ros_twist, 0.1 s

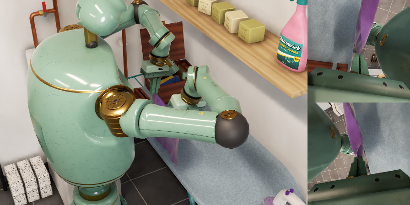R 279 -140 1112, -15 30 -94, 99 1 -16, 2. L 276 55 1113, -16 -1 -99, -99 -1 16, 2. Base. Camera -268 -1173 2016, 33 75 -58, 91 -41 -1

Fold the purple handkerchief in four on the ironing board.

right_twist: {linear: {x: -0.077, y: 0.000, z: -0.072}, angular: {x: -0.02, y: 0.21, z: 0.00}}
right_gripper: {position: 0.004}
left_twist: {linear: {x: -0.075, y: -0.003, z: -0.074}, angular: {x: -0.02, y: 0.20, z: 0.00}}
left_gripper: {position: 0.000}
cmd_vel: {linear: {x: 0.000, y: 0.000}, angular: {z: 0.00}}
